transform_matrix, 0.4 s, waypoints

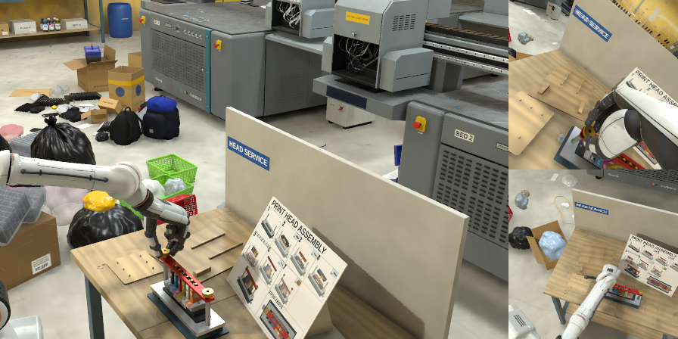R 546 94 153, -1 1 -100, 96 28 -1, 18, tips 19 45 177, 35 85 178, 8 82 178, -14 61 79, -31 59 72. Base. Camera 229 -1426 1055, 33 86 -39, 94 -35 3
matrix: -0.282 0.959 -0.014 0.546 0.959 0.282 0.012 0.094 0.015 -0.010 -1.000 0.153; gripper: 0.018; thumb: 0.019 0.045 0.177; index: 0.035 0.085 0.178; middle: 0.008 0.082 0.178; ring: -0.014 0.061 0.079; little: -0.031 0.059 0.072
base: 0.000 0.000 0.000

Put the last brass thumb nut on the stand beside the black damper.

matrix: -0.272 0.962 -0.013 0.546 0.962 0.272 0.006 0.095 0.010 -0.011 -1.000 0.155; gripper: 0.022; thumb: 0.019 0.042 0.177; index: 0.035 0.088 0.179; middle: 0.008 0.085 0.178; ring: -0.015 0.061 0.079; little: -0.030 0.058 0.073
base: 0.000 0.000 -0.001
